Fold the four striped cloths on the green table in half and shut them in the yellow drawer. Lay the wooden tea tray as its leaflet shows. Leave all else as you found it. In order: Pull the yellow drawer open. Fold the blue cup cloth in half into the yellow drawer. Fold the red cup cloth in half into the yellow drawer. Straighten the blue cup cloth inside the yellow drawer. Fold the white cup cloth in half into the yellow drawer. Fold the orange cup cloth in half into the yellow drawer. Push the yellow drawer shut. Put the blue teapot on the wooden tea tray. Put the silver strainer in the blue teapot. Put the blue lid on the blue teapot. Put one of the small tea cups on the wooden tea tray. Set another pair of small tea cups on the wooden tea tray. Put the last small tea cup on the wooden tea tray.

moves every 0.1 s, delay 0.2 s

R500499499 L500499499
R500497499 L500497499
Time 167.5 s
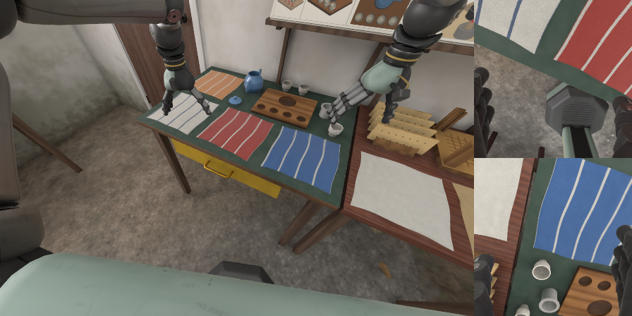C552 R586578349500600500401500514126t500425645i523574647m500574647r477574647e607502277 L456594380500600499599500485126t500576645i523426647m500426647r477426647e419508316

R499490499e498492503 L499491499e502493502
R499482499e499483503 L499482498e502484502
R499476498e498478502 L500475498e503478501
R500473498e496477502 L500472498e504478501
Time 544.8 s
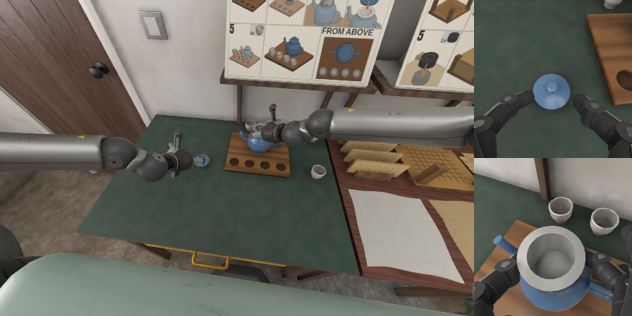C552 R526622384473562574594500534051t500463645i523578645m500532647r477579645e608546297 L458629356523567571595500469040t500530645i523400631m500472647r477398629e369549294

Rt500497500m500505500
Rt500497500
Rt500497500m500503500
Rt500495500i500506497m500506500r500506497
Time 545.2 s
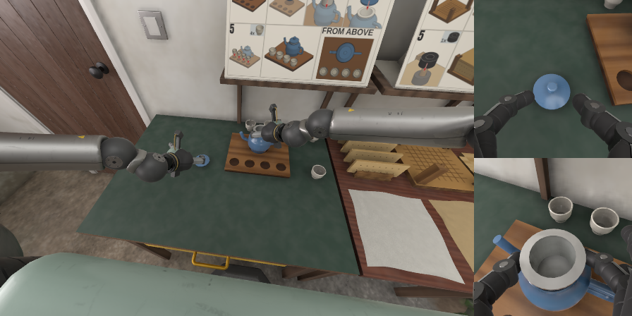C552 R526622384473562574594500534056t500461645i523578645m500535646r477579645e608545297 L458629356523567571595500469040t500530645i523400631m500472647r477398629e369549294

R500499499i500513493m500504500r500514492
Rt500496500i500514492m500504500
Ri500514492m500502500r500513491
Rt500496500i500511492m500504500r500511492
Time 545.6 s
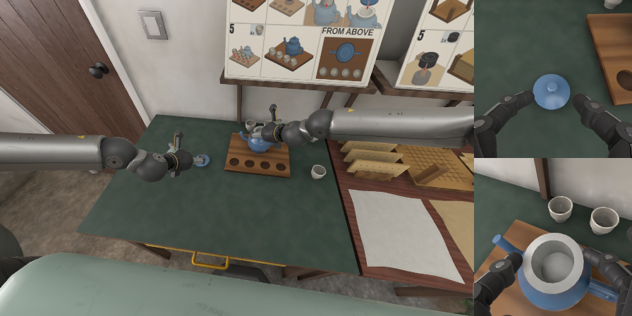C552 R526623384473562574594500534065t500457645i523585641m500540646r477587641e608546297 L458629356523567571595500469040t500530645i523400631m500472647r477398629e369549294

Rt500498500i500509493r500510492
Rt500497500i500507494m500505500
Rt500495500m500507500
Rr500502498
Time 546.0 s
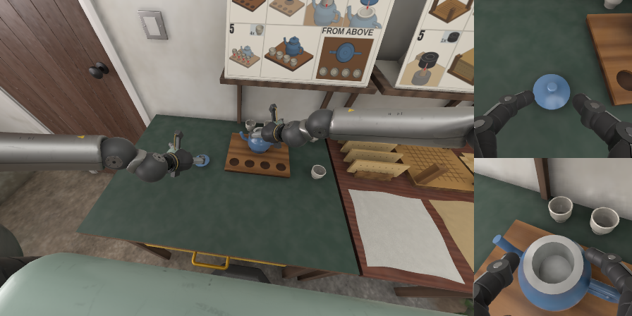C552 R526623384473562574594500534071t500454645i523598633m500543647r477601631e608546297 L458629356523567571595500469040t500530645i523400631m500472647r477398629e369549294

Ri500502499m500504500
hold
Rr500503497
hold
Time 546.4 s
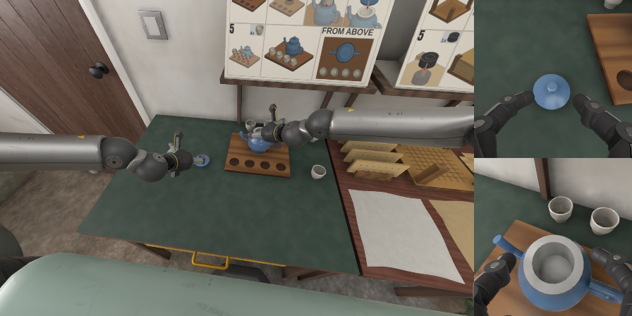C552 R526623384473562574594500534081t500450645i523603629m500549647r477601631e608546297 L458629356523567571595500469040t500530645i523400631m500472647r477398629e369549294

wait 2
R502494494 L501500500t500498500i500498498m500502500
R504488489 L501502500m500504499
R505486486 L501502500t500493498i500500499m500512497r500502502
R506487485 L501502501t500499500i500497497m500502500r500500499
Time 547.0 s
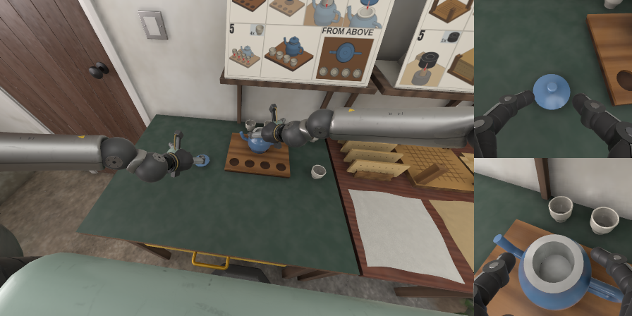C552 R526622383473562574594500534082t500449645i523603629m500549647r477601631e608545296 L458629356523567571595500469040t500530645i523400631m500472647r477398629e369549294

R507490485500501500500 L501503501i500497498m500498501
R509493484499502499500 L501504501i500498498
R511495482498502499500 L502504501i500496496
R514496480498503499500 L501504502r500498498
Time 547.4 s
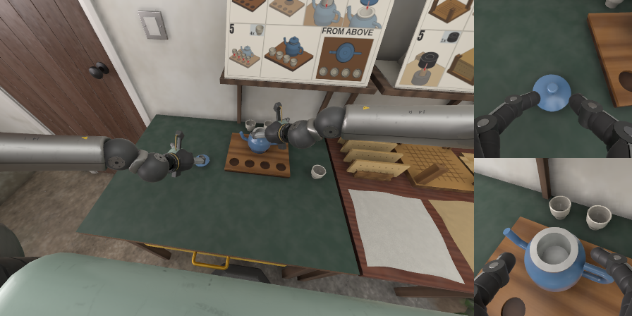C552 R529617377473562574594500534082t500449645i523603629m500549647r477601631e612542293 L459631357523567571595500469032t500527644i523401633m500477646r477400631e369550295

R516498479497504499500 L501503502
R518497479497504499500 L501503502i500499499r500498498
R519498479497504499500e510491488 L502504501
R521499479497504499500 L501505502r500495496
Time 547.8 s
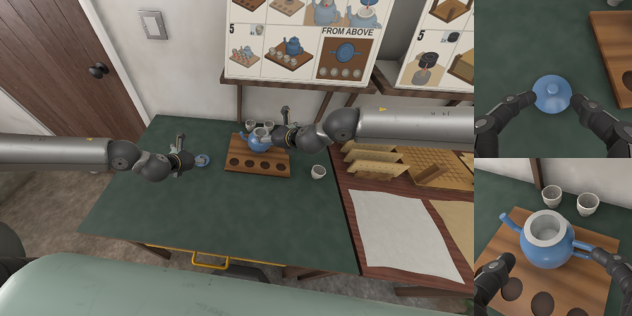C552 R535615368478565573596500529082t500449645i523603629m500549647r477601631e618539288 L459633358523567571595500469036t500528645i523398629m500474647r477402633e370551296

R521498481497505499500 L501505502
R521499482496505499500 L501505502
R522501483496505499500 L501504502
R522502483496505499500 L502504502r500498498
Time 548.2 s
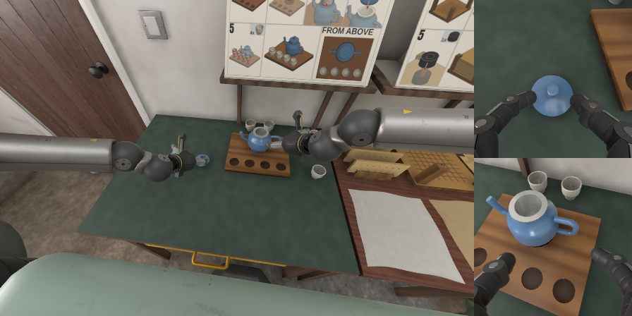C552 R543615360483568571597500523082t500449645i523603629m500549647r477601631e621537283 L459635359523567571595500469036t500528645i523398629m500474647r477401632e371552297

R522503483496506500500 L502505502
R522504484496506500500 L501505503
R523505485497505499500 L501504503r500498498
R523506485497505499500 L501504502r500497497
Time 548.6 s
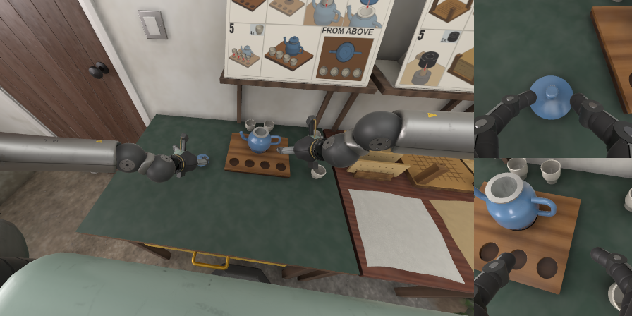C552 R552616352489572568599501515082t500449645i523603629m500549647r477601631e626536277 L460637360523567571595500469036t500528645i523398629m500474647r477399631e372553298

R522507486496505499500 L501504502
R522508487496505499500 L501504502
R521508488497505500500e508501487 L501504501
R521508489497504500500 L500504501
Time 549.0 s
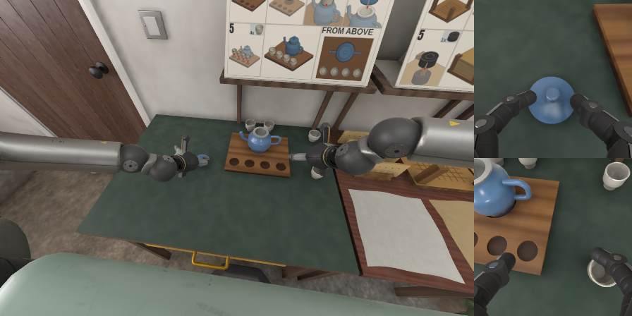C552 R562619346495576565600501508082t500449645i523603629m500549647r477601631e630537271 L460639362523567571595500469036t500528645i523398629m500474647r477399631e373553300

R521508490497504499500 L500503502
R520509490497504499500 L501503502
R518508492497504500500 L501503502
R517508493497504500500 L501503501
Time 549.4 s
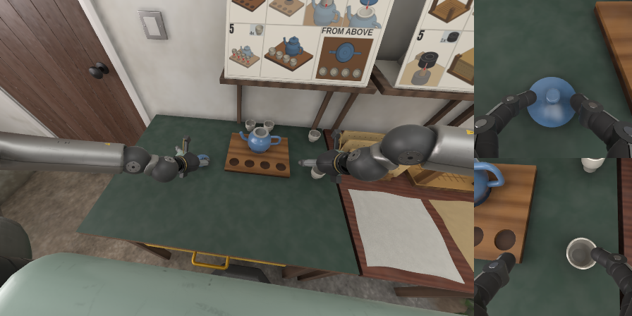C552 R572624341500579561600500500082t500449645i523603629m500549647r477601631e635540263 L461642363523567571595500469036t500528645i523398629m500474647r477399631e374555301

R516508494498503499500 L501503500
R515507495498503499500 L500502500
R509504497499502500500 L500501500
hold
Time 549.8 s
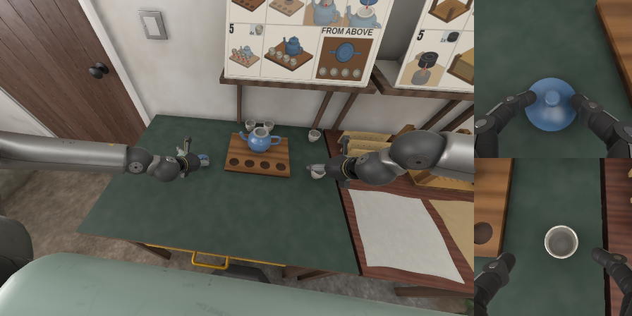C552 R579627338503581558600500496082t500449645i523603629m500549647r477601631e637541259 L461643364523567571595500469036t500528645i523398629m500474647r477399631e375555302

hold
L499499500
hold
hold
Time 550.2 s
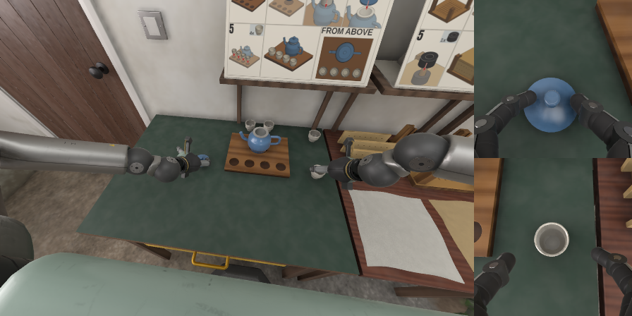C552 R581628338504582557600500494082t500449645i523603629m500549647r477601631e637542258 L461644364523567571595500469036t500528645i523398629m500474647r477399631e375555302

hold
R499499499
hold
hold
hold
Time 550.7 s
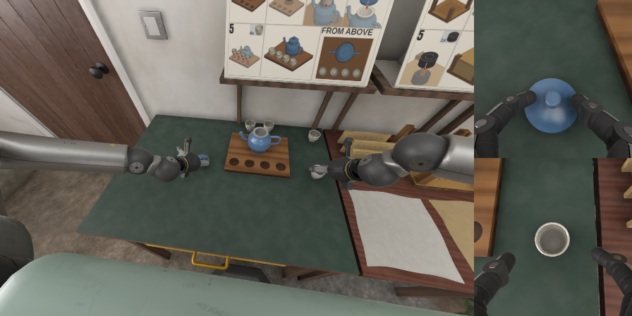C552 R581628338504582557600500494082t500449645i523603629m500549647r477601631e637542258 L461644364523567571595500469036t500528645i523398629m500474647r477399631e375555302

Lt500497500m500504500r500498498
Lt500495500m500506500
hold
Lt500495500m500506500
Lt500495500m500506500
Lt500495500m500506500
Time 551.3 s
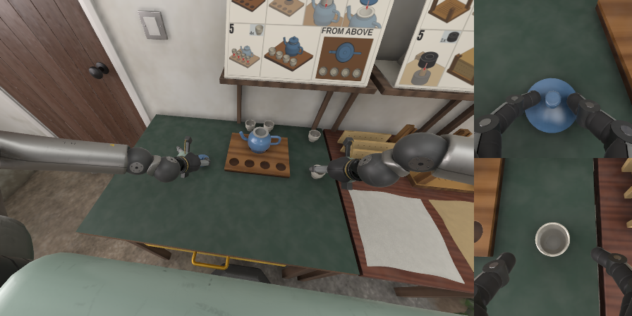C552 R581628338504582557600500494082t500449645i523603629m500549647r477601631e637542258 L461644364523567571595500469027t500524645i523398629m500479647r477400632e375555302

Lt500495500m500506500
Lt500495500m500506500
Lt500495500m500506499
Lt500499499m500504498
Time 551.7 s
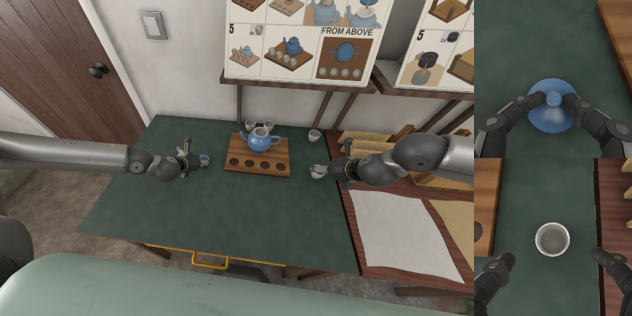C552 R581628338504582557600500494082t500449645i523603629m500549647r477601631e637542258 L461644364523567571595500469016t500519645i523398629m500485647r477400632e375555302

Lt500496498i500503502m500509496r500499499
Lt500493497i500505505m500512494r500503502
Lt500495498i500506505m500507497r500505504
Lt500496499i500506505m500505498
Li500506505
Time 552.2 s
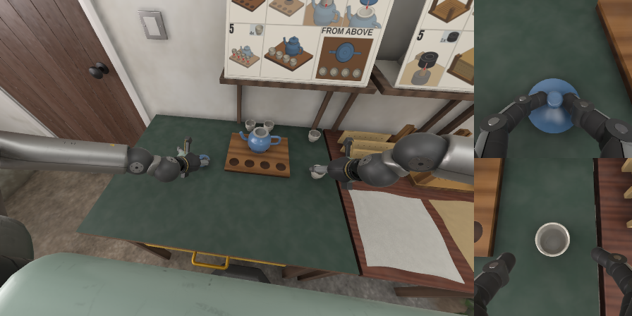C552 R581628338504582557600500494082t500449645i523603629m500549647r477601631e637542258 L461644364523567571595500469013t500518645i523400631m500487646r477402633e375555302

Li500507505
hold
Rt500499500i500499501m500501500r500502498 Li500501501
Rt500492501i500492506m500508501r500495503 Li500501501
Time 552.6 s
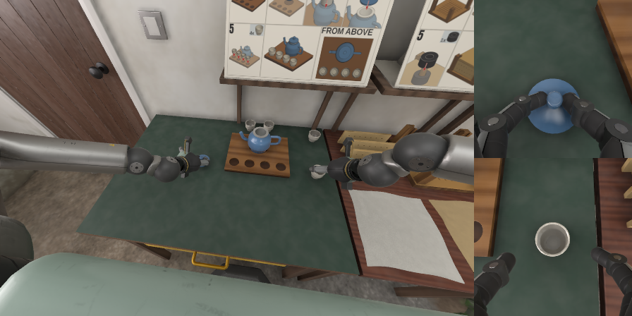C552 R581628338504582557600500494082t500449645i523603629m500549647r477601631e637542258 L461644364523567571595500469013t500518645i523406636m500487646r477408638e375555302

Rt500485502i500482513m500516502r500485510
Rt500481501i500476515m500517501r500478513 Li500499499
Rt500483500i500478512m500517499r500484509
Rt500489499m500511498r500492503
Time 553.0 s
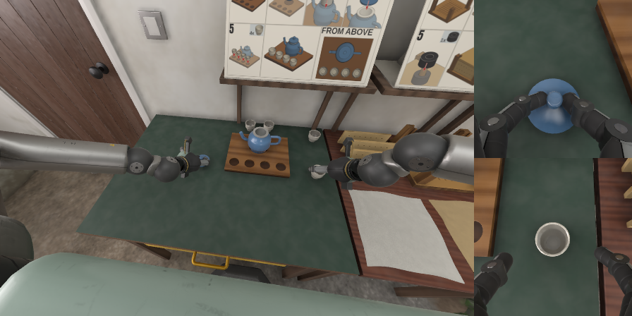C552 R581628338504582557600500494095t500444646i523596635m500556648r477594637e637542258 L461644364523567571595500469013t500518645i523409638m500487646r477408638e375555302

Rt500492498r500500499 Li500501500
Rr500503497
Rr500504497 Li500503502
Rt500502499i500496500m500496500r500498498 L500496499i500503502
